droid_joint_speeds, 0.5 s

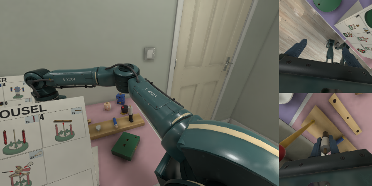R joints 107 21 -105 65 -72 88 15, 573 -131 88, 1 1 -100, 46 -89 0, 22. L joints -23 139 39 87 -46 97 -154, 429 307 278, 0 0 -100, 0 -100 0, 110. Torso joints 244. Base. Head -52 25. Camera 87 -72 404, 56 -71 -42, -78 -62 0

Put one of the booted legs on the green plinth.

[0.14, 0.55, 0.06, 0.27, 0.27, 0.03, 0.16, 1.00, 0.00, 0.00, 0.00, -0.01, 0.00, 0.00, 0.00, 0.00, -0.001, 0.000, 0.000, 0.000, 0.00, 0.00]
